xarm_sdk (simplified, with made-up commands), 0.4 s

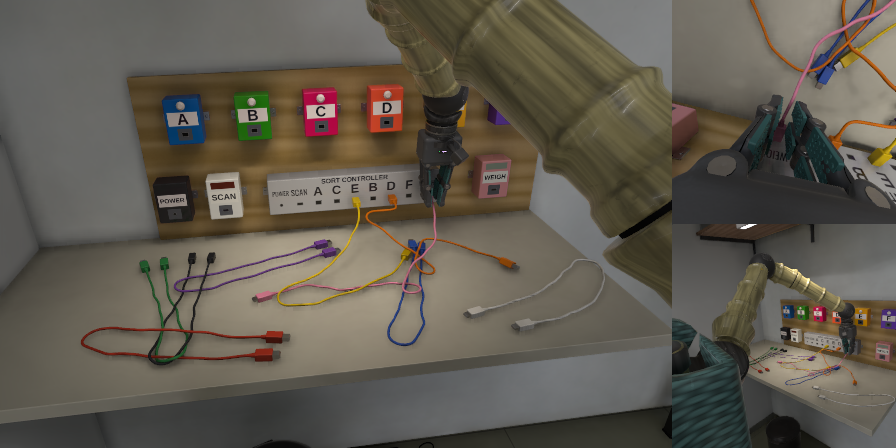R 238 -964 104, 3 -14 -99, 98 18 0, 16. Base. Camera 386 39 527, 6 -89 -44, -100 -6 -3
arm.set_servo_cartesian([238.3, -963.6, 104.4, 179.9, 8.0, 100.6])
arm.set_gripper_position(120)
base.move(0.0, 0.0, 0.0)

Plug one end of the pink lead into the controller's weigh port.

arm.set_servo_cartesian([239.2, -966.8, 101.1, 179.7, 8.2, 100.6])
arm.set_gripper_position(0)
